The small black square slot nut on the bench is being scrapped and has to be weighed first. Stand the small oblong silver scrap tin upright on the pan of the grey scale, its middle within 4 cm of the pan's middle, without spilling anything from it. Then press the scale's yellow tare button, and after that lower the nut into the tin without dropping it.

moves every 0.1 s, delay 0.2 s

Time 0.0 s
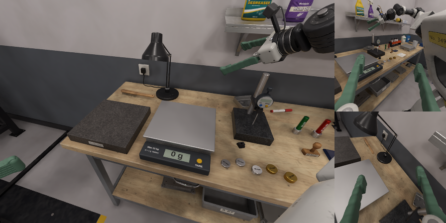C538 R558548387459550576565457563124e648501281 L441558269591507541541506409124e364602180

hold
R500503500 L500502500
R500508500e500508502 L500507500e496502495
R500515501e499515502 L500514501e493507493
R500520501499500500500e498520501 L500519501499500500500e492513494
R500523500e499522500 L499523500e493516493
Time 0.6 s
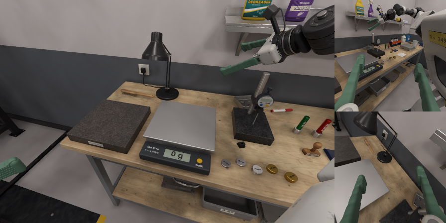C538 R558549386460551576565457563124e649501281 L441559268591507541541505409124e363601179

R500526500e500525501 L500527500e495518491
R500524500e500523500 L500524500e496518494
R500521500e499520499 L500520500e497518496
R500518500e499518499 L500518500e497517498
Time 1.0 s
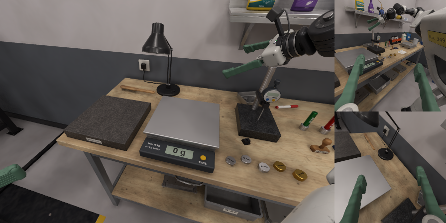C538 R560549384459551576565457563124e650500279 L443560265591507541541505409124e362597173

R500517500e499518499 L500518500e497516498
R500518500e499518499 L500519500e497516497
R500519500e499518499 L500519500e497517497
R500520500e499519499 L500519500e498517497
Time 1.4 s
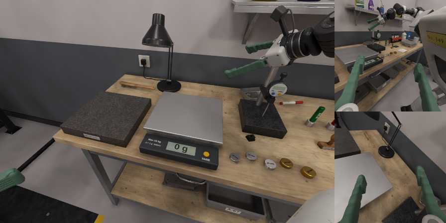C538 R561549382460551576565457563124e651500276 L444559263591507541541505409124e362596170

R500519500e499518499 L500518500e498517497
R500517500e499518499 L500518500e497516498
R500518500e499518499 L500518500e497517498
R500520500e499519499 L500520500e498517497
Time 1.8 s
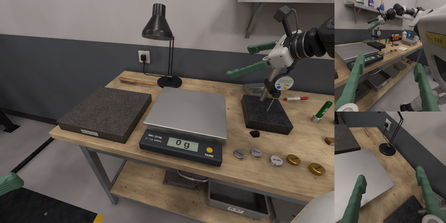C538 R562549380459551576565457563124e652500274 L445559262591507541541505409124e362594167

R500519500e499518499 L500520500e498517497
R500520500e499519499 L500520500e498516497
R500519500e499519498 L500519500e497516497
R500518499501500500500e499519498 L500519500e496516498
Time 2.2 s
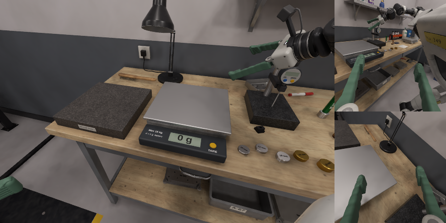C538 R563548378460551576565457563124e652499272 L446559260591507541541505409124e362593164

R500515499e499517496 L500515500501500500500e496515499
R500510500e499512497 L500510499e496510499
R500503500e499506498 Le497503499
hold
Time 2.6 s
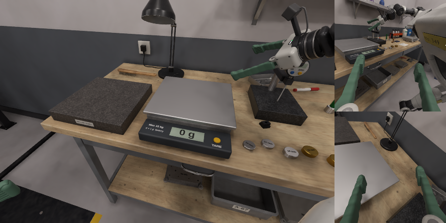C538 R564547376459550576565457563124e653498269 L447557258591507541541506409124e361591162

hold
hold
hold
R506502492498502499460
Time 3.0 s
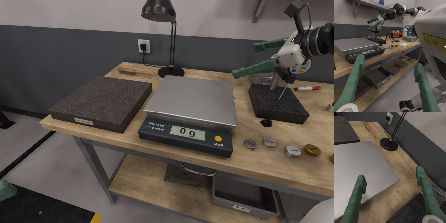C538 R564546376459550576565457563124e653499268 L447557257591507541541506409124e361590161

R514503482495505499460
R522503472492508499460
R529505466490510499460
R537507466488510499460 L500500500
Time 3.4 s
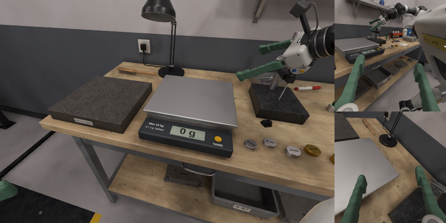C538 R568547371463554576567459562118e652496264 L447557257591507541541506409124e361590161

R543511469488510500460e504505462
R547513474489510502460e512524470
R549515479490510503465e514531475
R551515486490509504500e513534481
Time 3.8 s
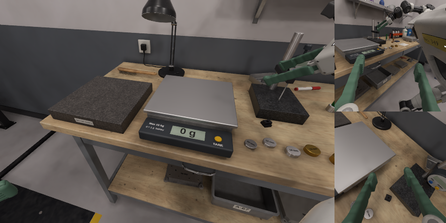C538 R584550357474566571576468557062e652493247 L447557257591507541541506409124e361591161

R551515492491508504500e509527483
R552515499492507505500e504517485
R552514505493506505500
R551513511495505505500
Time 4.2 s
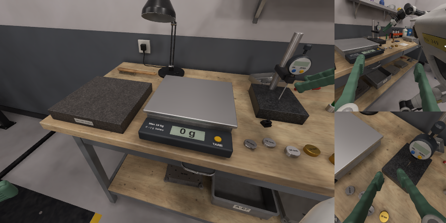C538 R606556352478573565584481550034e657507237 L447557257591507541541506409124e361591161

R550511517496504505500
R547509525498503505500
R543508531499503505500
R538507536499502504500e505505532
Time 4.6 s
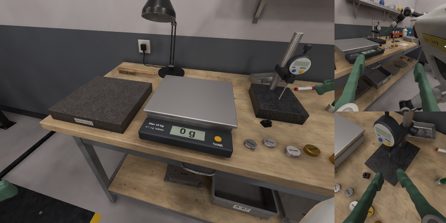C538 R627561357475575561588492546034e658510235 L447557257591507541541506409124e361591161

R534506541500502504500e502501537
R530506545501502504500e500499540
R526506548501503503500e499502544
R521506551501504503500
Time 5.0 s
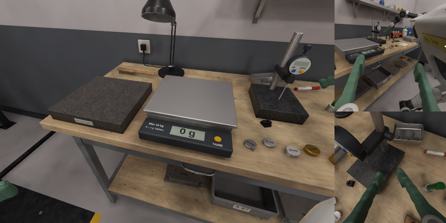C538 R643564373471574561590499544034e659511248 L447557257591507541541506409124e361590161

R518507552501504503500
R516508553501504503500
R513508551502504503500
R509508540502504502500
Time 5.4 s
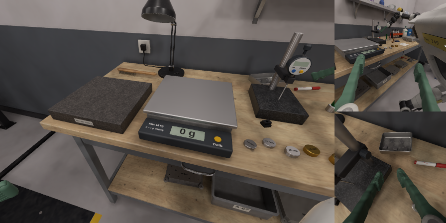C538 R653567394469572562591504540034e658513268 L447557258591507541541506409124e361591161

R506505528501504501500
R505502522501503501500
R504503521501502501500
R504504521501502501500
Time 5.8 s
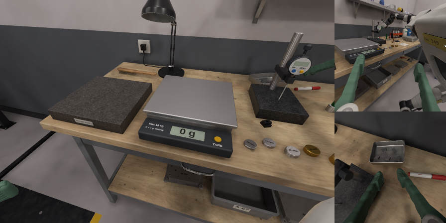C538 R657570409470571564593507536034e654516286 L447557258591507541541506409124e361591161

R505505520501503501500
R506503518502503501500
R505503517502502502500
R506503517501502502500
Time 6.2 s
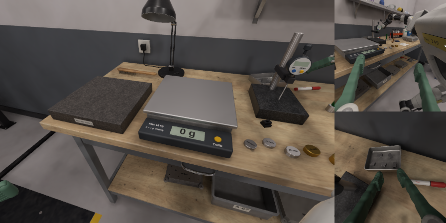C538 R659572417470569566594508533034e650518295 L447557258591507541541506409124e361591161

R506504517501502501500
R505503517501502501500
R505503516502502501500
R506504516502503501500
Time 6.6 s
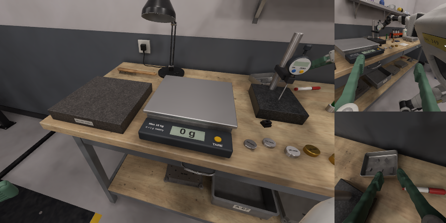C538 R661573424470568567594510531034e646518302 L447557258591507541541506409124e361591161

R506504515501502502500
R504502510
R501501504
hold
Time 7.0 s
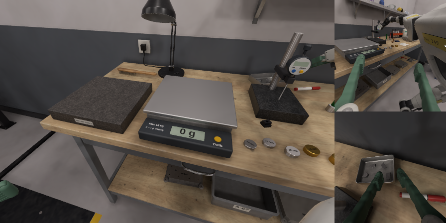C538 R663575430470567568595512529034e641520308 L447557258591507541541506409124e361591161

R500500499501501500500
hold
hold
R499507504
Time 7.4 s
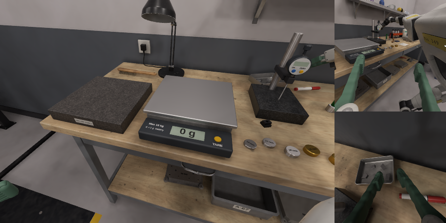C538 R663575431471566569595512529034e641520309 L447557258591507541541506409124e361591161

R497513508
R496518510
R495519512
R495519512
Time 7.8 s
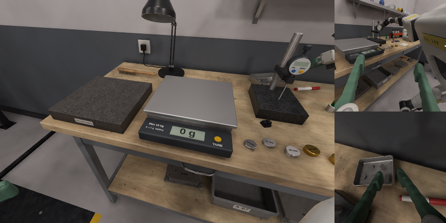C538 R662578432471566569595512528034e640522310 L447557258591507541541506409124e361591161

R496518511 L500500500
R496518510
R497518508
R499517506500501500500
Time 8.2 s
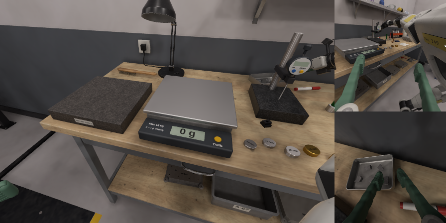C538 R660586437471566569595512528034e637527315 L447557258591507541541506409124e361591161

R500515505
R499511504
R500508503
R500503501501500500500
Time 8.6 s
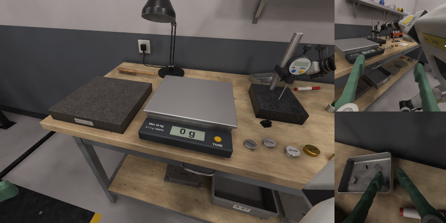C538 R659593440471567569595512528034e634533319 L447557258591507541541506409124e361591161

R500501500
hold
R500501500500500500466
hold
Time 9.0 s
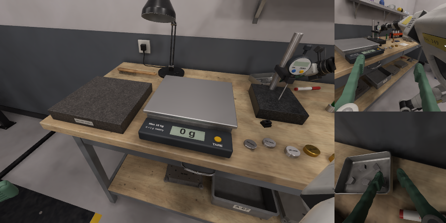C538 R659595440472566570595512528034e634535319 L447557258591507541541506409124e361591161

hold
hold
hold
hold
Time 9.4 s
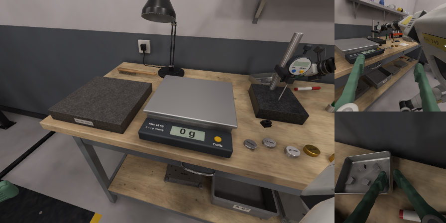C538 R659595440471566570595512528010e634535319 L447557258591507541541506409124e361591161

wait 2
R500498500
R500494499
R500488498
R501482496
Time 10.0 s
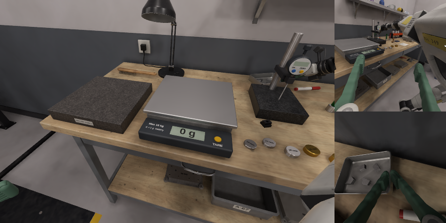C538 R659595440472566570595512528002e634535319 L447557258591507541541506409124e361591161

R502478494
R502475493
R502475492
R502479493
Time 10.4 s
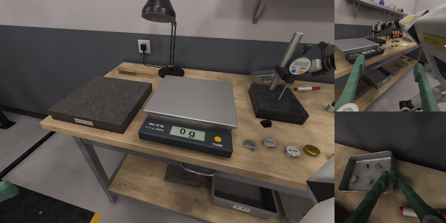C538 R660588439472566570595511528003e636529317 L447557258591507541541506409124e361591161

R501485494
R501492497
hold
R500500500
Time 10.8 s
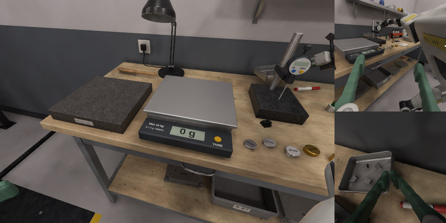C538 R661580436472566570595511528003e638523313 L447557258591507541541506409124e361591161

hold
R501498498
R506495495500502501500
R512492491500504502500
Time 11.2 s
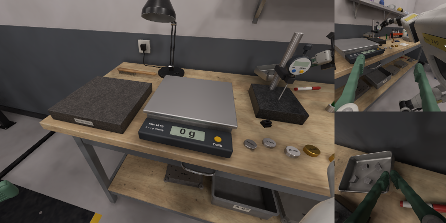C538 R661579436472566569595511528003e638523313 L447557258591507541541506409124e361591161

R517488487500506502500e510497488
R520486483500507501500e510499487
R520485481499507501500
R519485480499505502500
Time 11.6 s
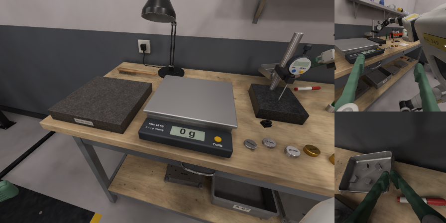C538 R666576433475566571597512523003e640521310 L447557258591507541541506409124e361591161

R518486479499504502500
R517486477500503501500
R516485475500502501500
R515484472500501502500
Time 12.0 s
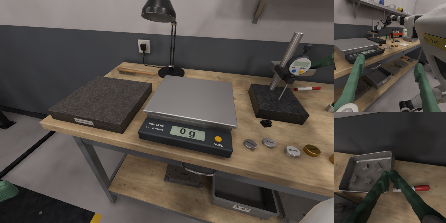C538 R674570425480566573598514514003e644521304 L447557258591507541541506409124e361591161

R513483467499499502500
R511482463499497502500
R509481457500494503500
R505480450500490503500
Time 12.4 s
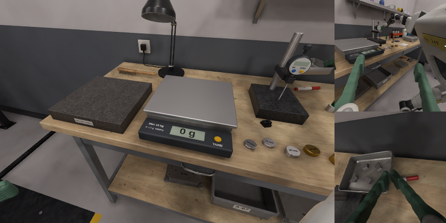C538 R681564413480566573598515513003e648520298 L447557258591507541541506409124e361591161

R499482445499488503500
R492484443499487503500e508485474
R488488448499488502500e511490469
R486494457499490502500e512497468
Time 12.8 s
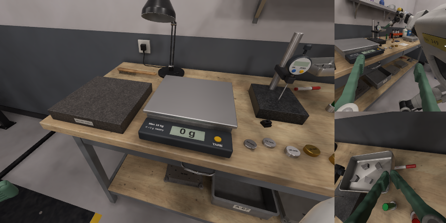C538 R683557393470565570595518525003e651515292 L447557258591507541541506409124e361591161

R486497465499491502500e510499470
R485499469499492501500e510500468
R483499470499493501500e510502465
R481500471499494501500e509505464
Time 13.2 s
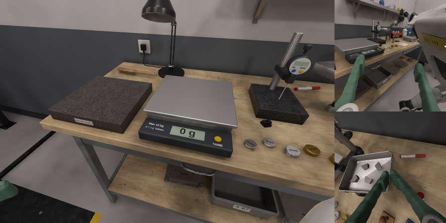C538 R679553375459564564590520538003e656514278 L447557257591507541541506409124e361591161

R480501471499494501500e507506464
R477502471500494501500e506505461
R471503471500494501500e505506458
R464504470500493501500e503506456
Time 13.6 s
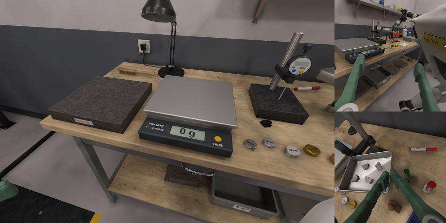C538 R671553363453565560587520546003e660516262 L447557257591507541541506409124e361591161

R457505473500493501500e500504456
R451506477499494501500e499508463
R447505483499494501500
R444504490500494501500
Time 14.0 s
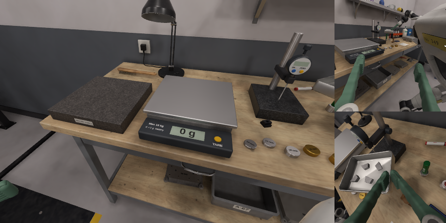C538 R657556351448565556582520553003e661519243 L447557258591507541541506409124e361591161

R443504497500495501500
R443503501500495501500
R442502506500496501500e503519514
R443502510500496501500e503517522
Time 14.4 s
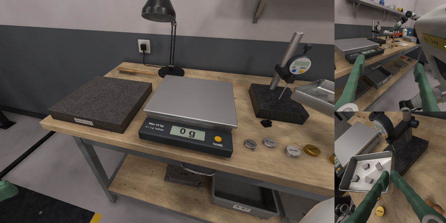C538 R633558346445565552578520559003e662527235 L447557257591507541541506409124e361591161

R444502514500496501500
R445503517500497501500
R446503520500497501500
R447503523e499504542
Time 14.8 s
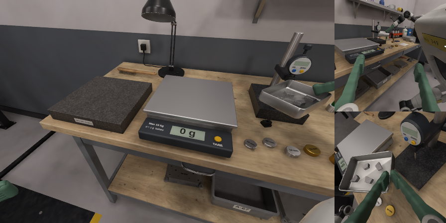C538 R609559350442565548575520563003e663534243 L447557257591507541541506409124e361590161

R448503526500498501500
R449503527
R450505528501498500500
R450505529
